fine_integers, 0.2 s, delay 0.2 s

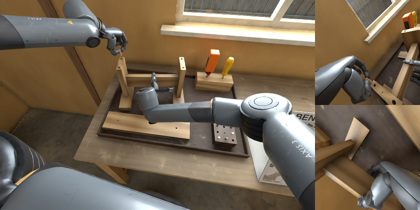R 623 191 951, 96 28 1, 1 -1 -100, 63, tips 17 7 123, 27 87 125, 6 87 124, -16 87 121. L 622 345 1088, 8 -1 -100, -98 18 -8, 0, tips 17 -35 107, 25 -54 108, 6 -45 63, -14 -42 57. Base. Camera 121 21 1463, 57 17 -80, 29 -96 0
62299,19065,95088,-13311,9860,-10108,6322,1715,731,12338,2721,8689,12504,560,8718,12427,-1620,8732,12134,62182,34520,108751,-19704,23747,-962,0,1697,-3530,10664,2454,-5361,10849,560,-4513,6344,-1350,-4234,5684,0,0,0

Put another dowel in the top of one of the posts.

62132,19017,94761,-13319,9901,-10064,4835,2247,5739,10845,2421,5893,12105,560,7223,12137,-1543,8176,12112,61976,34627,108001,-19793,23854,-737,0,1820,-3962,10448,2460,-4821,10543,560,-4515,6335,-1329,-4157,5750,-1,0,-1
